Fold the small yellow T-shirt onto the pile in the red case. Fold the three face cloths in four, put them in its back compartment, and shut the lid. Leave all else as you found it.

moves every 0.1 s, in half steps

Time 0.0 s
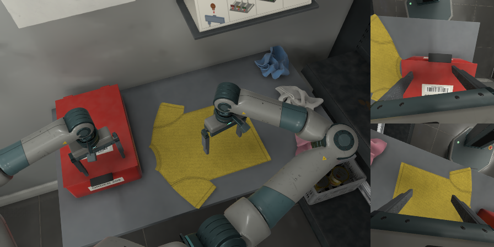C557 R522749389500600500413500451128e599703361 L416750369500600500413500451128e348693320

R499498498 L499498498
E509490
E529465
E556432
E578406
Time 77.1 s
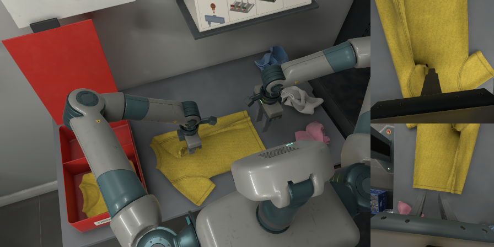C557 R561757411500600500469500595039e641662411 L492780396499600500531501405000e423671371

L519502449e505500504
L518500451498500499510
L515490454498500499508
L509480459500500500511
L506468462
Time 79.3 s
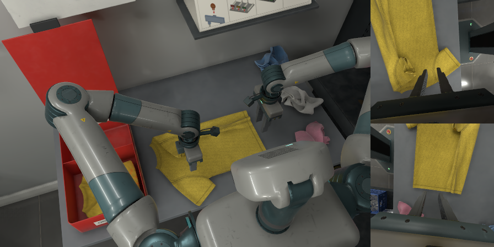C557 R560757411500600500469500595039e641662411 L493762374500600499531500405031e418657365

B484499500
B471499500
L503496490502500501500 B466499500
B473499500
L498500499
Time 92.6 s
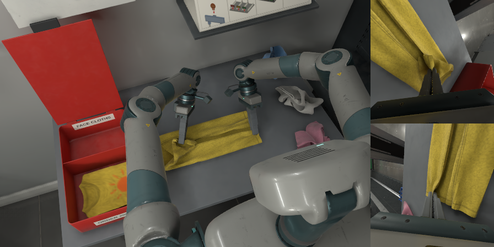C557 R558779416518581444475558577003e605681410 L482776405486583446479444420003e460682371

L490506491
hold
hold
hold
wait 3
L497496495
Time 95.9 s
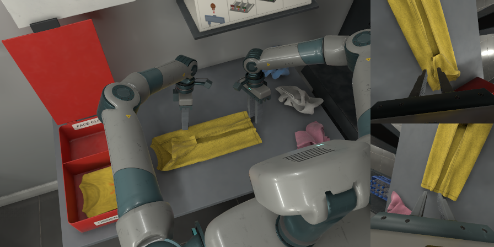C557 R558765425509597476452525584034e621662410 L487764418495596474510475404033e448664369

R511464491519474512504 L519468512523466499504
R514464488520472511500 L519470512523466499500
R518464485520472511500 L519470512523466499500
R517466480518472510500e550472482 L521472513521468499500
R518466478518474510500e550472481 L519472512521468499503
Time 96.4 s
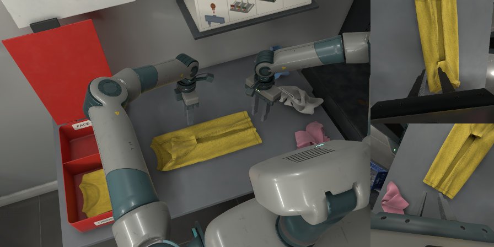C557 R561758423504600492434509574038e633656406 L491758422500600490534491407037e442656367

R515472480514478509500 L518476510517474499500
R512478483510484508503 L512482508515480501500
R506488487507490504500 L507488504
hold
R499498496
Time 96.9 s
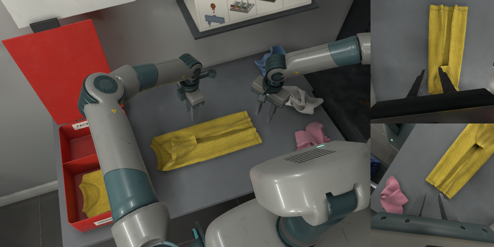C557 R563754420499600500425499566041e640653403 L494754424500600500547500412040e441652366

hold
hold
hold
hold
B503498500
B513491500
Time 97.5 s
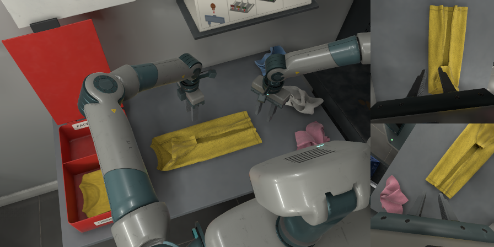C557 R564754421500600500425499566041e640653404 L494754424500600500547500412040e441652367

B524482500
B532477500
L504506506 B533477499
B526482499
B513490500
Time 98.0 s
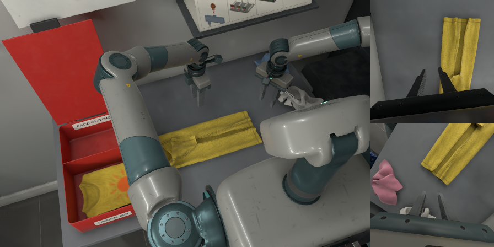C557 R570756440499600499425500567041e645653420 L500756443500600499546499411040e447652383

hold
R496488486 L495488488503498499500
hold
hold
hold
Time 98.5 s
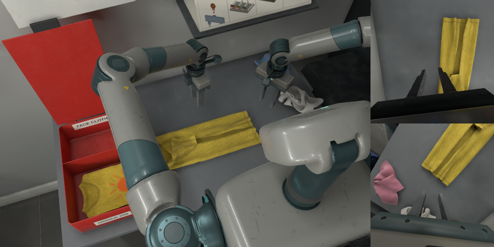C557 R569754438500600500425499567041e646653421 L499754441501600499547499412040e447652384

L500500500
hold
hold
hold
hold
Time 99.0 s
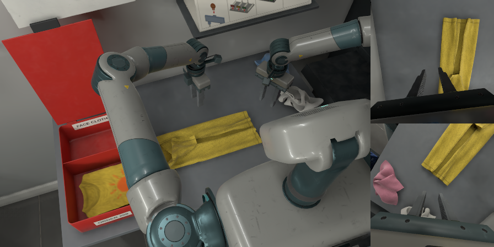C557 R569754438500600500425499566041e646653421 L499754441500600500547499412040e447652384

hold
hold
R499496497
hold
Re498508499 L499496497e500510500
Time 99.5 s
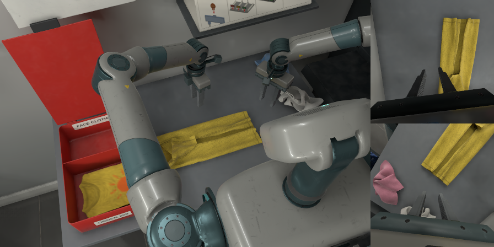C557 R569754438499600500425499567041e646653421 L500754441500600499547499412040e447652384

Re501512498 L499496497e500514500
Re503518497 Le499518497
R499494497e503518497 Le499518497
Re503520497 Le499520497
Re501520496 Le499520497
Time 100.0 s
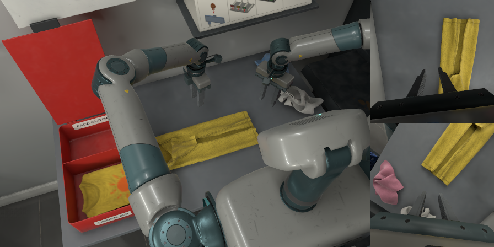C557 R569754438499600500425499566041e647655420 L500754441501600500547499412040e446654383

Re501522496 Le499522496
R499498497e502526494 Le499524496
Re502528494 Le499526496
Re502528494 Le499528496
R499498497e502528494 Le501526496
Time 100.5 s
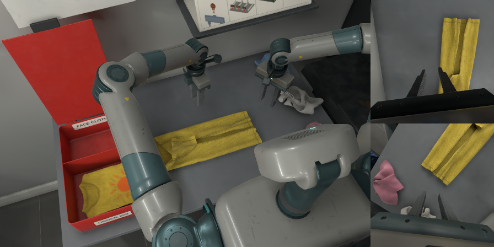C557 R569754438499600500425499567041e648660418 L499754442500600500547499412040e445658382

Re502528494 Le501528496
Re499524496 L499500497e501524496
Le503520499
R499500497
R499500497
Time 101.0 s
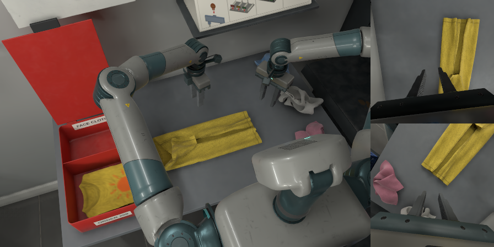C557 R569754438499600500425499566041e649664417 L499754441500600499547499412040e445662380

hold
hold
R503502484502492501500 L503506490500496500500
R505506470502484501500 L507510483500492500500
R512512451504472501500 L517518474500486500500
R513516439504464501500 L522520469502484501500
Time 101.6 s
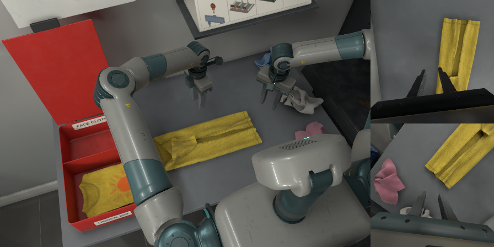C557 R571756433499600502419498558041e651665416 L501756439500600499552499414040e445662381

R513518435504460501500 L527524469502480501500
R510518436504458501500 L528524471502480501503
R505516445504458501500 L529522476500478500500
R503516453506460502503 L530518480500478500500
R498514460506464502500e503506499 L533516483500472500500
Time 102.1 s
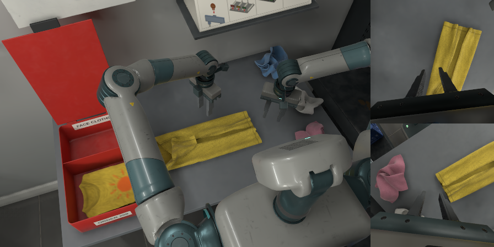C557 R572759422497600504406496533044e656668415 L507761434500600500563500423043e447662382

R496514461506468502500e496502501 L535514488497464501500
R495512465506472500500e492502504 L542512493497460501500
R491510468506472500500 L547510498497458501500
R491510470506472502500 L553510505499458502500
R490510472506472502500 L556510508499458504503
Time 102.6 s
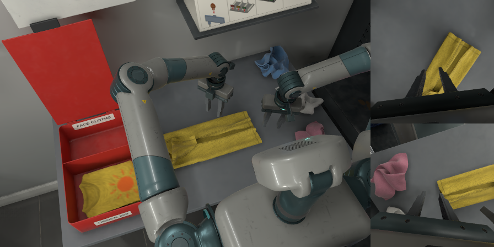C557 R571763415494599509401494509044e655669415 L518764434499600498584500446043e456663385

R490510474506472502500 L558508508497458501500
R489510475506474502503 L560508509497458501500
R486510479506472502500 L558510510499458502500
R485510482506474502500 L557510512499458502500e568510516
R482512486506476500500 L555510511499458504500
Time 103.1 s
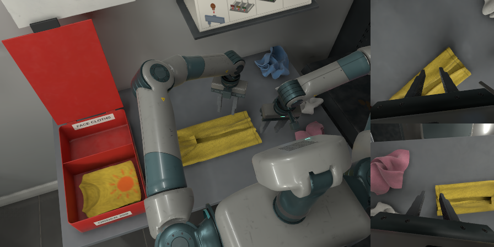C557 R569765411491599511401492489047e654671416 L530767436498600496597501475046e470665389

R480514489504480501500 L553510511499458504500
R477514493504484501500 L554510509499458504500
R475514498504486501500 L555512511499458504503
R475514500504486501503 L555512511499458504500
R474516502504486501500e475506513 L553514511498458506500e566540509
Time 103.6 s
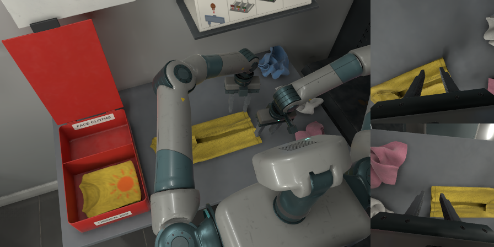C557 R564769410489599513403492476050e649673419 L542769439496600493600504507049e484668392

R477520501504486501500 L546516508500458506500e558544508
R479526501504486501500 L539522508500460506500e549550505
R482540503 L528536505501470504500e534558505
R486552504502494501500 L520548504499480502500
R491556503 L510556501
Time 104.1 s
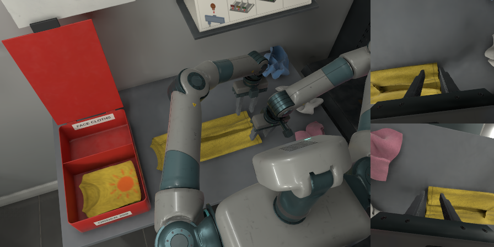C557 R560776411488598514405492469050e644677422 L549775441495599491595508529049e494678393

R494550500 L504550499e510552501
R496532499 L501532498e504538501
Le498524499
hold
L499500497
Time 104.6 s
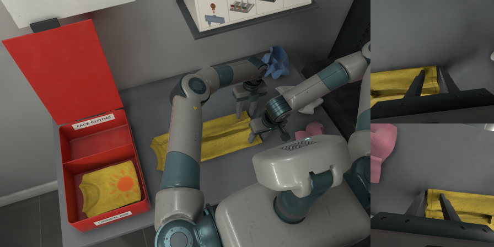C557 R560783411487598514405492469050e643682423 L550782441495599491595508530049e495685393

hold
hold
R499500497 L499500497
R499502497 L499502497
R498504499 L499504497
R498506499 L499504497
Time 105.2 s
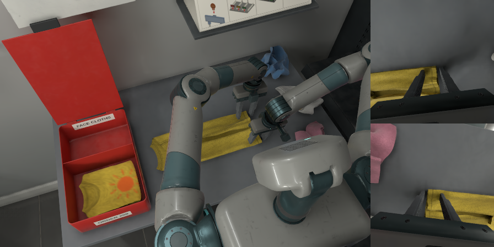C557 R560783411487598514405492469050e643683423 L550783441495599491595508530049e495685393

R498506499 L499504497
R499506497
L497504497
hold
hold
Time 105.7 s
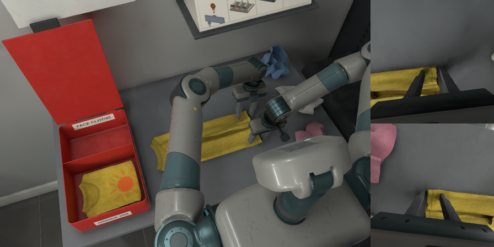C557 R560783411488598514405493469050e642683423 L550783441495599491595508530049e495685393

hold
hold
R499504497499500502493 L497504497500500500494
R497504497 L495504496
R495504496499500502486 L493504496500500500492
R491504495 L491504495
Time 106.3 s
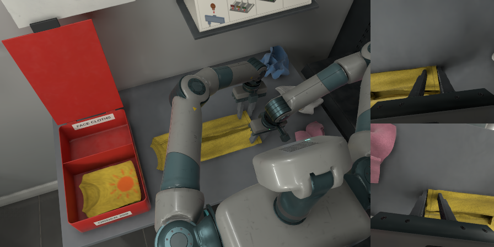C557 R559783411488598514405493469036e642683423 L550784441495600491595507530036e494685393

R490504497500500500490 L491502495499500502490
R489502496499500502490 L489502494499500502490
R490502497500500500495 L492504493499500502494
R491502495 L490504493
R491502495500500500490 L492502493500500500492
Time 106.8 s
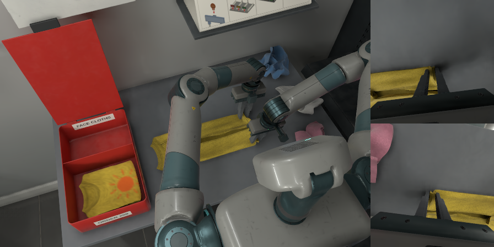C557 R558783411487598514405492469021e640683423 L548784441494599491595508531020e493685393

R491504495 L489504494
R492504498500500500496 L493504496501500498495
R491504495 L491504495
R493504496 L492504493
R491504495500500500495 L492504493
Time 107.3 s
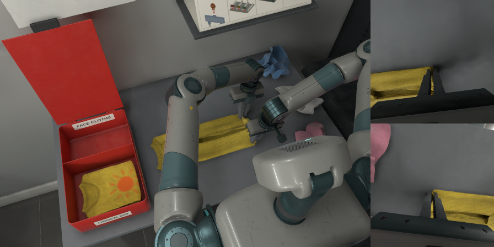C557 R557783410487598514405492469007e639683424 L547783440495600492595507531007e491684393

R491502495 L489504494
L491504495
R495504496
hold
hold
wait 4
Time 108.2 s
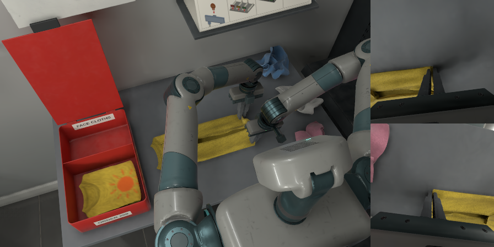C557 R556783410488598514405492469004e638684424 L546783440495600492595507531007e490684393

hold
hold
hold
hold
L499498497500500500500
hold
hold
hold
L499498497
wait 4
L499498497500500500504
hold
hold
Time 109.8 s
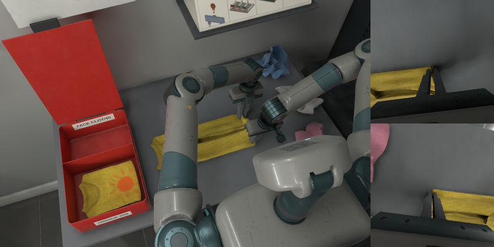C557 R556783410488598514405492469004e638683424 L546783440495600491595507531011e490684393

hold
hold
hold
L499500497500500500495
L499500497500500500495
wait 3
L498498499501500498490
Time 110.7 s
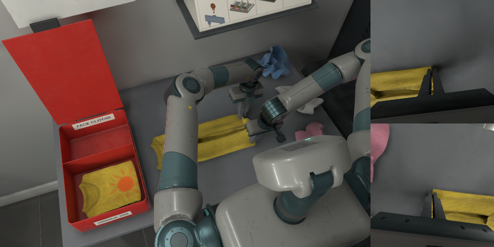C557 R556783410488598514405492469004e638683424 L546783440495600491595507531006e490684393

hold
hold
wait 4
L497500497499500502500
hold
hold
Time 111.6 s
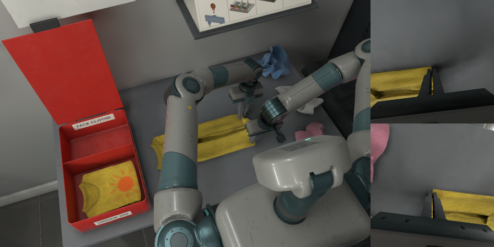C557 R556783410488598514405492469004e638683424 L546783440495599491595507531005e490684393

hold
R491492495501500498500 L490490497
R485478493501500496500 L483480493501500496500
R478460491504500495500 L473462491502498494500
R473446487504500493500 L466448487502498492500
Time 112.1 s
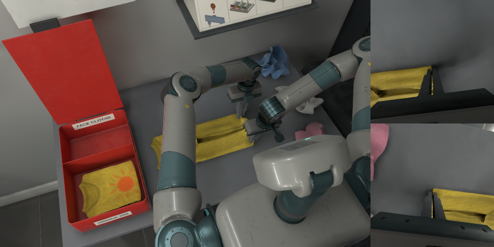C557 R554780410489598515405494468004e635682425 L544781440496600491595506531005e487681393

R465440485502500492500 L463438486
R461438483 L459438483502500494500
R457440484501500496500 L457440484
R455440483501500496500e444452505 L455442483501500496500
R451444482501500496500e434452504 L454444481
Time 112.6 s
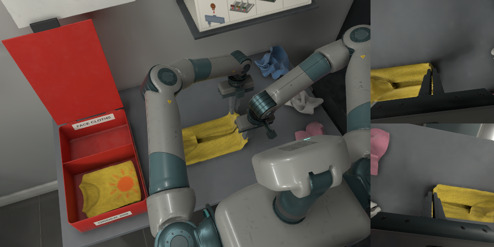C557 R546768407492598516405498468004e624672427 L536768437500600493595502531005e474671391

R449448482501502496500 L450446480501500496500
R447452481 L447450481
R445456480501500498500 L445454480
R444456480 L444458480
R440458478 L440458478
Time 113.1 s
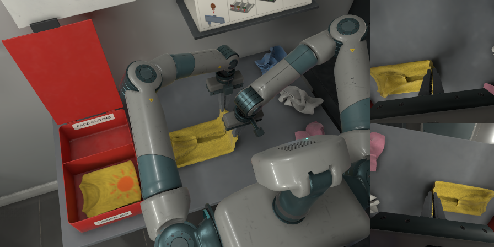C557 R536758404494598517405500469004e610664427 L526759434502600494595500531005e461662387

R436460477 L437460475
R434462477e433474493 L434460477
R432466476e430474490 L434466477
R433472474 L432472476
R435480475 L433480474
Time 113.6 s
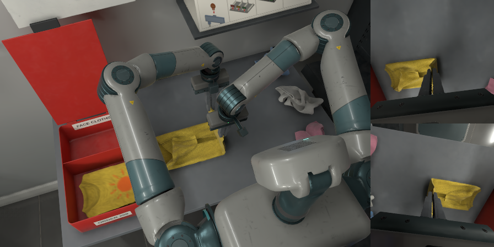C557 R521750399495598517405500469004e595658426 L511750429502600494595500531005e448657380

R434488477501500498500 L433488474
R434496477501500496500 L434496477499500496500
R434504477502500494500 L434502477502500494500
R432510476504500495500 L434508477502500492500e433508461
R432514476504502495500 L434514477502500492500
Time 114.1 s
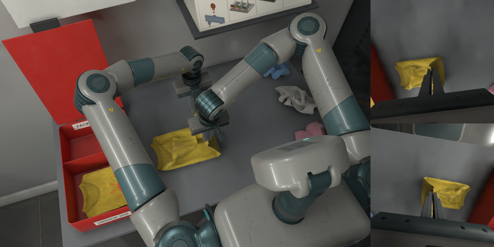C557 R506750394498598517405503469004e577658423 L496750424504600495595497531005e434656372

R434516477504502493500 L434516477502500492500
R436520477502502492500 L436520477502498492500
R438522476502500492500e417516471 L438522478502500492500
R440526477502500492500 L440524477502500492500
R444528480504500493500 L442528479502500492500
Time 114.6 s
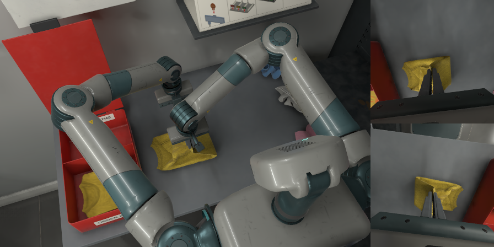C557 R492754389504598519405509470004e559660417 L482754419510599496595491531005e420660363

R445534480502500492500 L444534480503498490500
R447538481504500493500 L445538480503500490500
R447542481502500492500 L447542481503500490500
R451544482505500491500 L451546482503500490500
R457548484505502491500 L455548483503500490500
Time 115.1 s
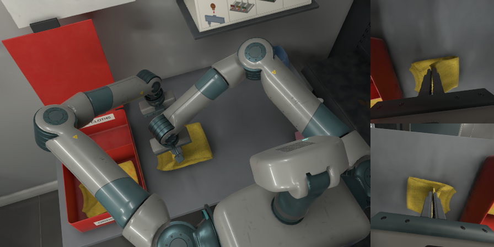C557 R480763385510597521406516470004e543668409 L470763415517598498594484531005e408668354

R461552485505502491500 L461552485503498490500e466540468
R464554486505500491500 L464552486505498491500
R472548489502500492500 L472546489505500491500
R482536492502500494500 L480536491
R491520495 L491520495501500496500
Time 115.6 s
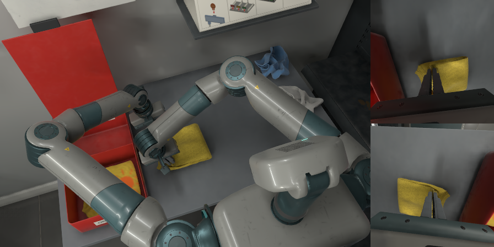C557 R473773383517596523407523472004e532676402 L463773413524597501592477531005e402676347

L499508497
hold
L503498499
hold
hold
hold
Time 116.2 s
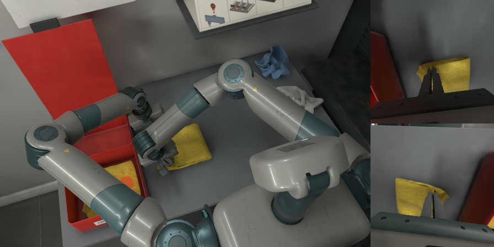C557 R472775383517596524407524472004e531677401 L462775412525597501592476531005e401677347

L504498499
R504498499 L506496500
hold
hold
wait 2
R503498499500500500514 L503498499500500500513
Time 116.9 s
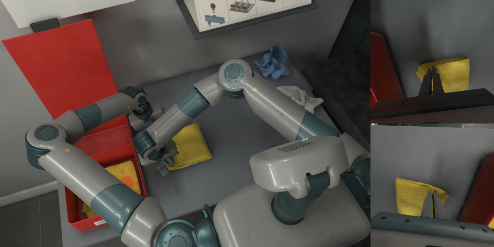C557 R472775383517596524407524472004e531677401 L462775413525597501592476531005e402676347

hold
hold
hold
hold
hold
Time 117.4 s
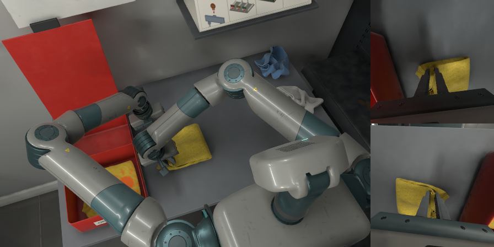C557 R472775383517596524407524472018e531677401 L462775413524597501592476531018e402676347

hold
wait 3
R498500499500500506500 L498500499499500504500
R494500498499500510503 L494500498497500510503
R487500496494498517500 L487500496494502517500
R478500489493498523500 L477498493493502523504
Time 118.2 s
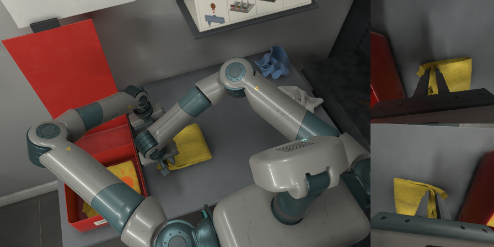C557 R471775382513597523406519471021e532677403 L461775412521598499593481531021e403675349

R466496487491498527500 L466496487491502527500
R461492483491498527505 L461490485493500527505
R471476486491498520500 L468476488495500522500
R489462488493498515500 L480460496497500516507
R518446491 L502446507501500511500e516462509
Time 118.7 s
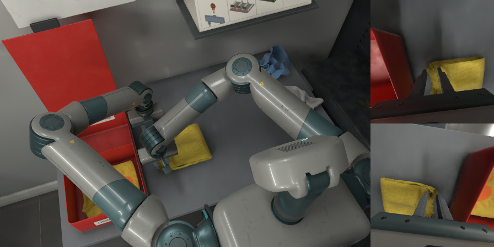C557 R464772380497598517405502469026e537677407 L454772410504600495595498531035e406670351

R540440492495500503504 L517438514503500505505e518460510
R554442494 L527442515503500503500
R559450498494502498500 L529450516504500501504
R559460500494504498500 L529462514
R559468504494506498503 L527470513
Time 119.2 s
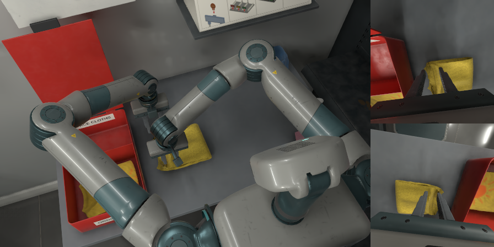C557 R474761379495599514405500470030e547669412 L458761414501600497595500531044e409662353

R561474505496508499500 L527476513502500501500
R563476508496508499500e550478522 L528480511502500501505
R566478509496510499500 L528480511
R568478511496510499503 L527480509502500501504
R572482513496510499500 L528482511
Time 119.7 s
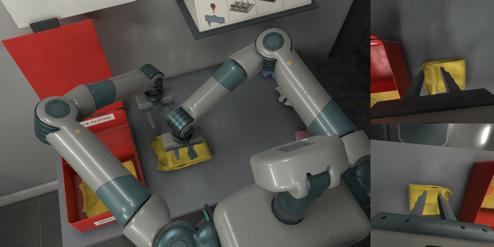C557 R486757381496599511403499475036e558664417 L463758416501600498595500531053e413660356

R573482515496508499500 L528484511
R577486516496508499500 L529488509502500501500
R578486519496508499503 L529488509502500501505
R579490521496508499500 L529490507
R579492521496508499500 L529492507502500501500
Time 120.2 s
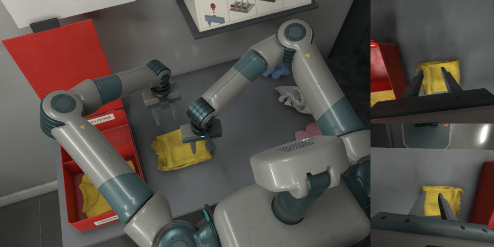C557 R503753385497600509402499482039e574662423 L470755419501600499595500531058e416658359

R569496520498508499500e570496516 L526496504
R554496515498506499500e555494511 L520496502502500501500
R531498508
L504498499502500501503
hold
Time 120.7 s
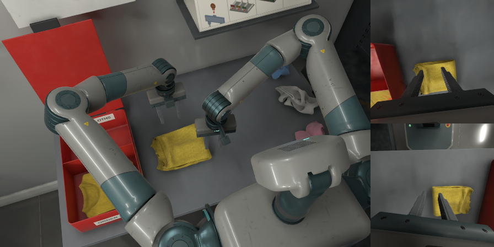C557 R513753388497600507401498486039e584661425 L473754420500600500595500531058e418657361

R503498499
L503498499
hold
hold
hold
hold
